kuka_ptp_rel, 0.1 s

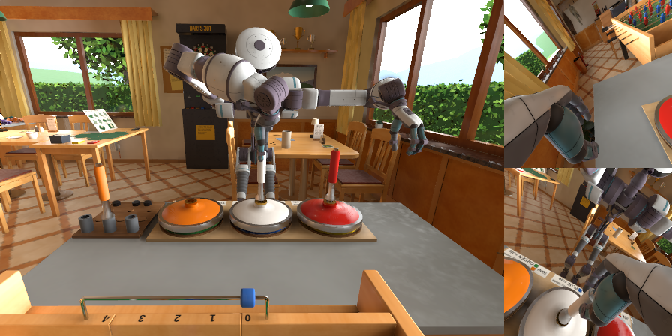R joints 139 16 -117 79 -38 95 55, 681 0 286, 1 -2 -100, -100 3 -1, 23, tips 23 36 153, 31 79 155, 6 79 154. L joints 112 93 -78 116 66 -68 47, 623 571 302, -1 1 -100, -94 -34 0, 50, tips 22 -23 153, 30 -93 154, 6 -93 154. Torso joints 405. Base. Camera 1563 -42 505, -96 1 -29, 1 100 1

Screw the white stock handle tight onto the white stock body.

R: PTP_REL {A1 0.66, A2 2.56, A3 -0.62, A4 2.37, A5 1.68, A6 -6.71, A7 8.65}
R: GRIP(7.2)
L: PTP_REL {A1 -0.02, A2 -0.02, A3 -0.02, A4 -0.06, A5 0.01, A6 0.03, A7 -0.03}
